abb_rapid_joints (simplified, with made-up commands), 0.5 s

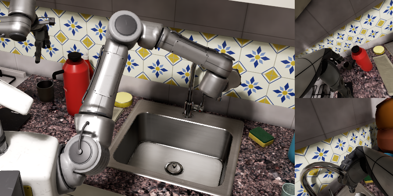R joints 128 38 114 102 -55 -60 -44, 525 -700 448, 80 9 -59, 21 -97 14, 20, tips 15 29 134, 25 64 135, 7 66 136, -11 62 132. L joints 118 44 -69 111 89 -95 92, 559 -31 538, 0 0 -100, -100 0 0, 104, tips 9 10 133, 25 -112 135, 7 -113 135, -11 -113 131. Torso joints 637. Camera -651 -340 1143, 83 -6 -55, -5 -100 3
T_ROB_R: MoveAbsJ [128.4,38.3,113.5,101.6,-54.6,-60.4,-43.5], v10, fine, tool0;
T_ROB_R: g_MoveTo 19.9;
T_ROB_R: Set_thumb [15.0,28.8,134.3];
T_ROB_R: Set_index [25.0,64.3,135.4];
T_ROB_R: Set_middle [6.8,65.5,135.6];
T_ROB_R: Set_ring [-11.0,62.3,131.6];
T_ROB_L: MoveAbsJ [118.2,44.5,-68.7,110.5,89.2,-95.1,92.1], v10, fine, tool0;
T_ROB_L: g_MoveTo 103.7;
T_ROB_L: Set_thumb [8.8,9.9,133.1];
T_ROB_L: Set_index [24.9,-112.5,134.8];
T_ROB_L: Set_middle [6.5,-112.5,135.3];
T_ROB_L: Set_ring [-11.4,-113.2,131.3];
Set_torso [637.1];

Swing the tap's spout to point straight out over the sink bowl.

T_ROB_R: MoveAbsJ [133.7,30.3,113.6,110.8,-61.9,-55.0,-33.9], v150, fine, tool0;
T_ROB_R: g_MoveTo 1.2;
T_ROB_R: Set_thumb [17.1,51.0,127.4];
T_ROB_R: Set_index [23.1,52.8,130.6];
T_ROB_R: Set_middle [6.6,59.0,132.7];
T_ROB_R: Set_ring [-11.0,59.4,130.4];
T_ROB_L: MoveAbsJ [118.1,44.5,-68.8,110.7,89.1,-95.1,92.3], v10, fine, tool0;
Set_torso [638.4];
